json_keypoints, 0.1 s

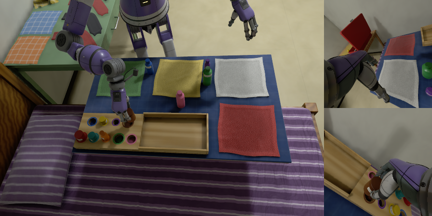R 540 -229 124, 0 0 -100, 96 -29 0, 39, tips 16 15 124, 24 69 126, 7 68 126, -10 44 56. L 363 359 243, 0 0 -100, -94 -34 0, 96, tips 15 12 123, 21 -106 124, 4 -106 125, -13 -107 122. Base. Camera 1094 -92 992, -52 2 -85, 25 96 -13
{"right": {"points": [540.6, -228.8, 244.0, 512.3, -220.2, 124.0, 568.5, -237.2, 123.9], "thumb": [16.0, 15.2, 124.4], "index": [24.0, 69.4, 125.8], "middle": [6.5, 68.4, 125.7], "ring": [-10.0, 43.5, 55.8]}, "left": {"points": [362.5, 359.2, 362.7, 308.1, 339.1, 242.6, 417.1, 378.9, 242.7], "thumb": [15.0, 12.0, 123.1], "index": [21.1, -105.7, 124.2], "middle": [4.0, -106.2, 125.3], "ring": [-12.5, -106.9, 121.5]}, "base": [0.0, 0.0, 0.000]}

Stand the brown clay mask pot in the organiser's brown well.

{"right": {"points": [534.1, -248.5, 234.0, 512.5, -242.4, 114.0, 553.9, -257.0, 113.9], "thumb": [17.3, 35.2, 120.6], "index": [22.6, 59.3, 123.5], "middle": [6.2, 58.2, 122.4], "ring": [-10.0, 43.6, 55.9]}, "left": {"points": [362.4, 359.2, 362.6, 308.0, 339.2, 242.6, 417.0, 378.9, 242.7]}, "base": [0.1, 0.2, 0.000]}
